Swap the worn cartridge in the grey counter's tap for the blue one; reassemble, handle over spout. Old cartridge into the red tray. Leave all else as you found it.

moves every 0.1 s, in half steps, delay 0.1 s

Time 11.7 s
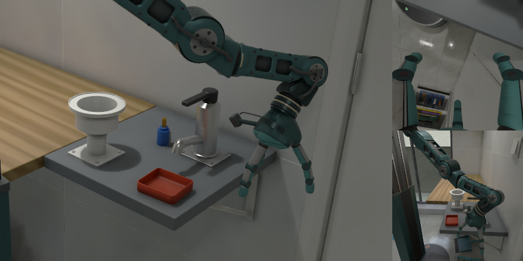C525 R554666554500600500573500568147t500416653i573542653m427542653e508586546

hold
B495500500
B482500500
B467500500
B458500501
B460500501
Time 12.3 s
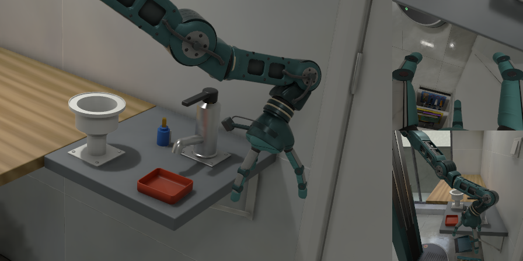C525 R548666549499600499573501568147t500416653i573542653m427542653e503586541

B470500500
B486500500
hold
hold
hold
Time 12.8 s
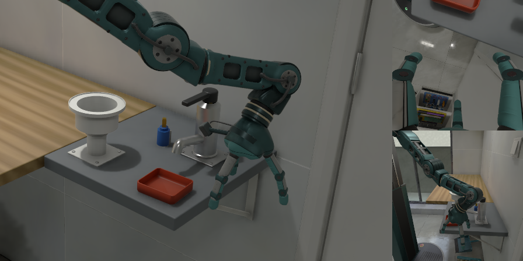C525 R539666541500600500573500568147t500416653i573542653m427542653e493587532

hold
hold
hold
hold
hold
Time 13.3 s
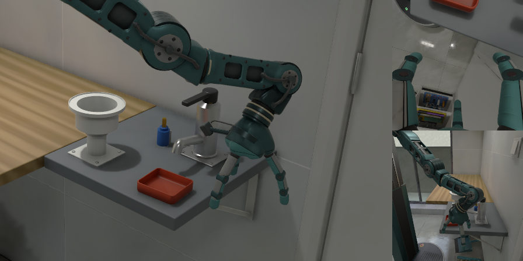C525 R539665540500600500573500568147t500416653i573542653m427542653e493586533

hold
R507490508500506500500t500503500i498499500m502499500
R512474514501512498500t500508500i493496500m507496500
R522458528502520497500t500512500i490494500m510494500
R528452536501528496500t500510500i491495500m509495500
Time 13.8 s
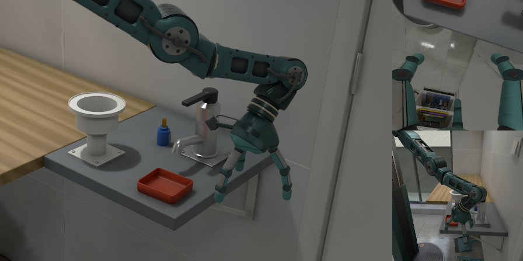C525 R541662543501600500577499564139t500422653i568539653m432539653e496583534

R529448538501534496500t500508500i491495500m509495500
R524450535501536496500t500505500i491495500m509495500e526436512
R520452527501534496500t500505500i491495500m509495500e521450508
R518454523501534496500t500506500i491495500m509495500e514458505
R515460521501536496500t500507500i491495500m509495500e510466503
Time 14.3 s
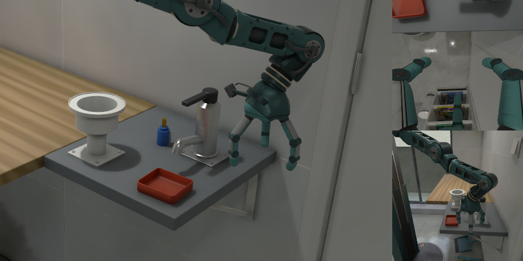C525 R549649552506600500593495536109t500434653i553531653m447531653e504567538

R516464522501536496500t500508500i490494500m510494500e508468503
R516470519501534496500t500508500i490494500m510494500e506474502
R517472517501534496500t500508500i490494500m510494500e504478501
R515476516501536496500t500508500i491495500m509495500e501486498
R515476516502536497500t500508500i495497500m505497500e500494497
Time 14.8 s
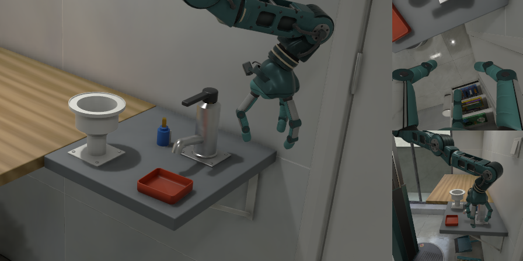C525 R553640558510599497599490503078t500447653i539522653m461522653e506559539

R515478513502534497500t500511500i497498500m503498500e500498497
R515480513501534496500t500503499i494497498m506497498e501498498
R514484515502536497500t500514496i480489493m520489493
R513486517502536497500t500504500i501500500m499500500
R512486514501534498500t500509499i494497499m506497499e498508496
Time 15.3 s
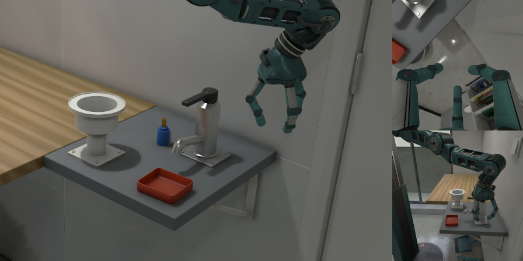C525 R557634562512599495594487469046t500462651i524514649m476514649e507557538

R509486514501534498500t500498502i510506503m490506503e495524496
R506490512503536500500
R505490514503536500500
R501492513503534500500
R497490515503534500500
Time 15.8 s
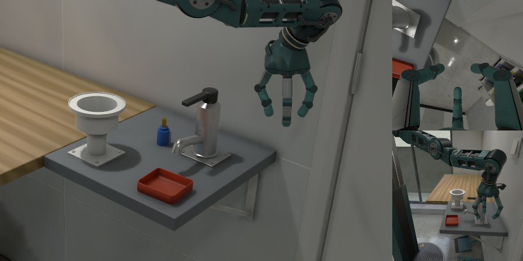C525 R559631565510599493579487440061t500461653i534519652m466519652e505563537

R492492514503536500500
R487492515503536500500
R479494515502534501500
R477494515502534501500
R471494516502536501500
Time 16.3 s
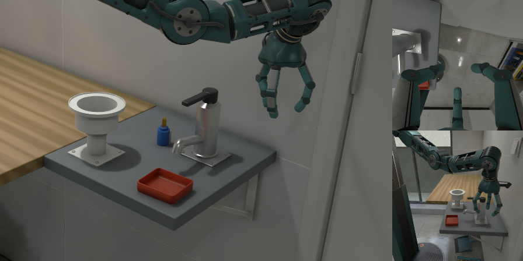C525 R555629569507599492555489417061t500461653i534520652m466520652e500575537

R464494516502536501500
R457492518502536501500
R456492520503536502500
R452494522503534502500
R448494524502534501500
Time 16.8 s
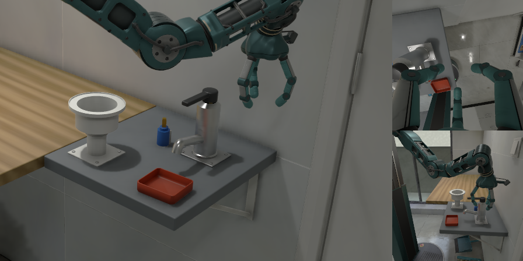C525 R545627574503600492524492403061t500461653i534520652m466520652e491588537

R450492525502536501500
R450492528503536502500
R450492531503536502500
R451490533503536502500
R453490537504534501500
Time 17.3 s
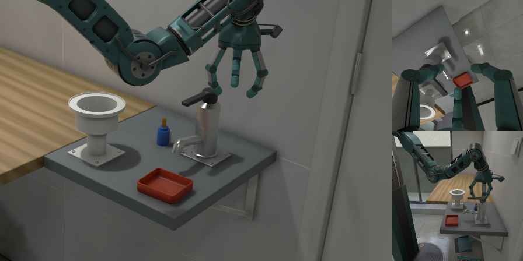C525 R530625582499600494490494401061t500461653i534520652m466520652e480597539

R458492541506534499500
R463490544504534498500
R469490546504532498500
R477492538504524498500
R487494525503514500500
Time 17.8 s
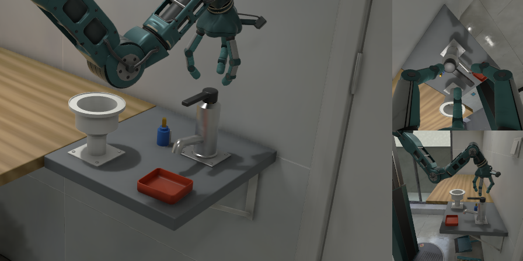C525 R520622594500600499460499408061t500461653i534520652m466520652e471601543

R495496511503506500500
hold
hold
R500500500
R499504502
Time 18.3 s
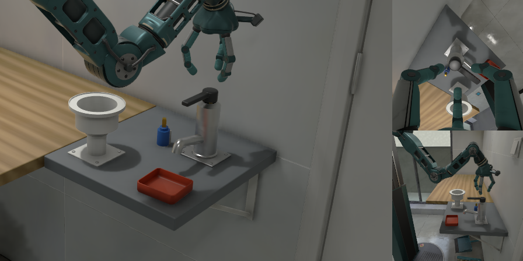C525 R519621596500600501456500410061t500461653i534520652m466520652e470601545

R499516504
R502530507
R504548508
R502562507
R501556506500502500500
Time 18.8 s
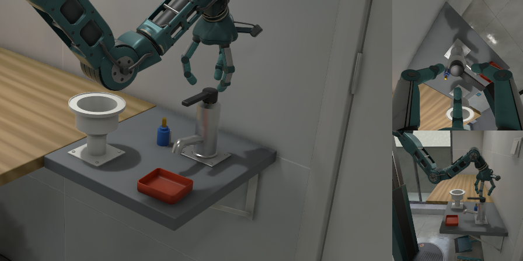C525 R519630597500600500457500410061t500461653i534520652m466520652e468603544

R499540502
R499518502
hold
R500500500
hold
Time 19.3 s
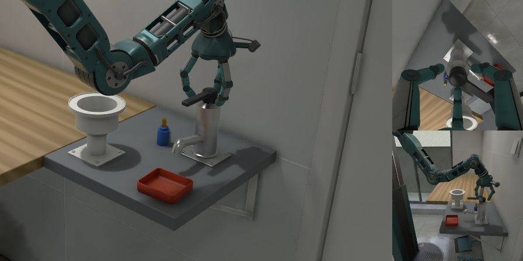C525 R519637598500600500456500410061t500461653i534520652m466520652e466605542

Rt500504500i498499500m502499500
R500500500t500506500i496497500m504497500
R500502500t500506500
Rt500506500i496497500m504497500
Rt500506500i496498500m504498500
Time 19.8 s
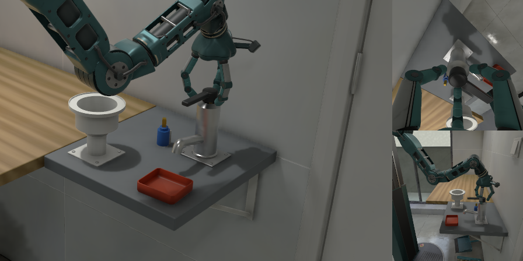C525 R519637598500600500456500410052t500467653i530518652m470518652e466605542

Rt500506500i496498500m504498500
Rt500506500i496498500m504498500
Rt500506500i496498500m504498500
Rt500501500i496498500m504498500
Ri496498500m504498500
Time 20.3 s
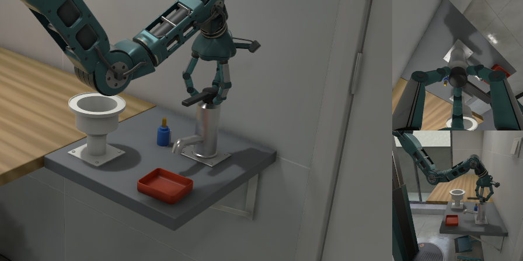C525 R519637598500600500456500410038t500475653i525514652m475514652e466605542

Ri496498500m504498500
Ri499500500m504498500
Rm504497500
Rt500508497i491495496m508495496
Rt500521491i475486487m522487487
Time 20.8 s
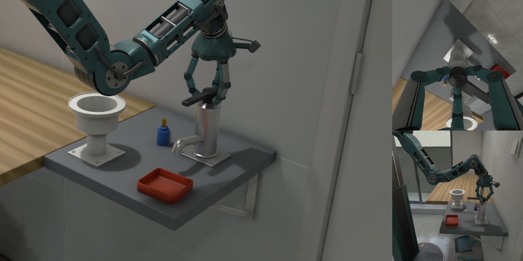C525 R519637598500600500456500410034t500474653i523513653m479512653e466605542

Rt500527486i468482480m529483480
Rt500527486i468481479m530483480
R500492500t500529484i465480475m533481476
R500486500t500532481i462478471m536479472
R500480500t500533480i461477469m537478470
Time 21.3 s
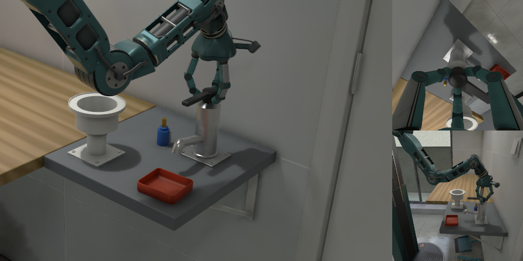C525 R519637598500600500455500410029t500477652i521512652m481511652e466605542

R498478499
R498478499
R500476500
R502468501
R499464502
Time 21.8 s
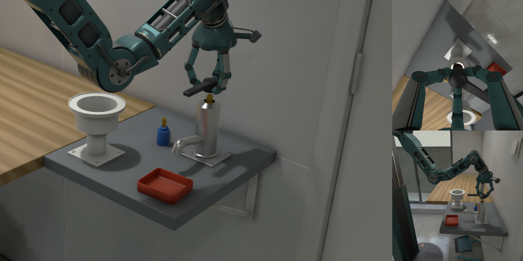C525 R519631598500600500456500410029t500477652i521512652m481511652e467604543

R485474511501498498500
R470492525504494498500
R450516541504494498500
R437534553504494498500
R430548558505494496500
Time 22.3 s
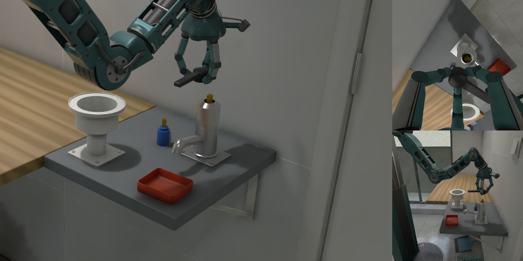C525 R511629605501600503459503409029t500477652i521512652m481511652e465604546

R433556558507492498500
R437562556507492498500
R441568554507494498500
R446574550505494496500
R453578547505494496500
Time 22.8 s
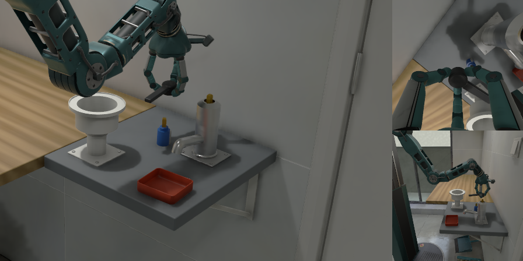C525 R494645620504600508465509407029t500477652i521512652m481511652e453609546

R462584542508494496500
R472588534508492496500
R484576525507492498500
R495560516507494498500
R501544508
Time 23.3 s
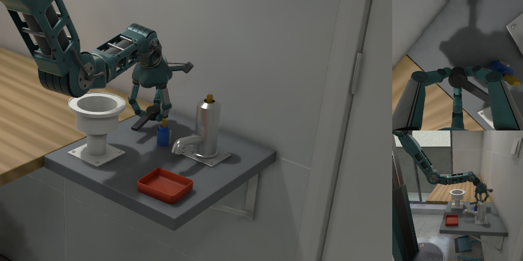C525 R486667630506599513472514405029t500477652i521512652m481511652e448610547

R502532504
R502518504501500498500
R502512501
hold
hold
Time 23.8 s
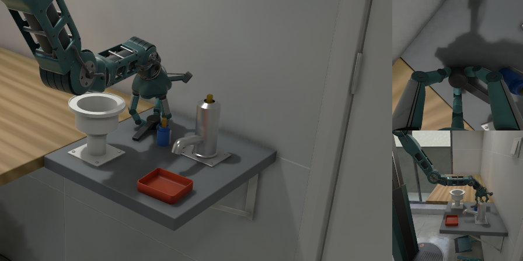C525 R486673631507599515473517405029t500477652i521512652m481511651e448609548

R500504497t500525487i469481479m530483480
R500500497t500509496i488493495m511494495
Rt500499500i500500501m500500501
Rt500499500i501500500m499500500
Rt500499500i501501500m499501500
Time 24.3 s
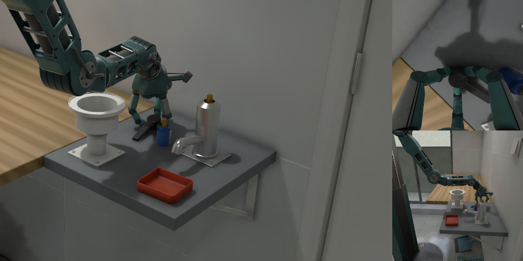C525 R487673631507599515473516405032t500475652i522513653m480512652e448609548

R500500497t500499499i501501499m499501499
R500488497t500495500i504503500m495503500
R498470496t500488500i511506500m488507500
R498452493500496500500t500484500i514508500m484509500
R497438490498490499500t500486500i513507500m486508501
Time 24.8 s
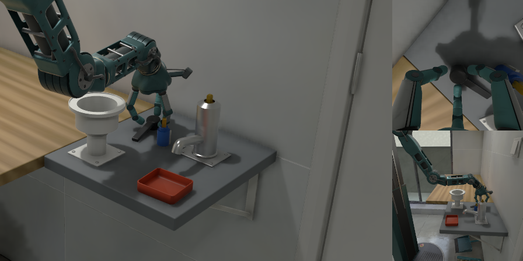C525 R486668630507599515473516405051t500465652i530517653m472516652e447610546

R503420482496480499500
R509406474493472500500
R525404466491466499500m498501500
R538410458491466499500t500499500
R552422449493466500500
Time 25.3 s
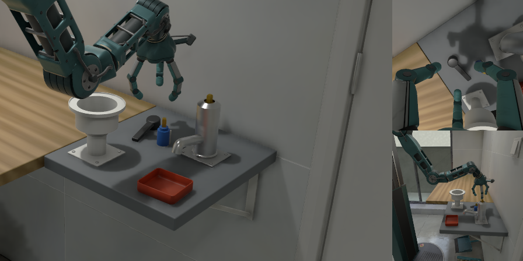C525 R489645623506599511496512401074t500454652i540523652m460523653e450610546

R562434442493464500500
R575448438493464500500
R582464436492466501500
R586484434492466501500
R582500439493466500500
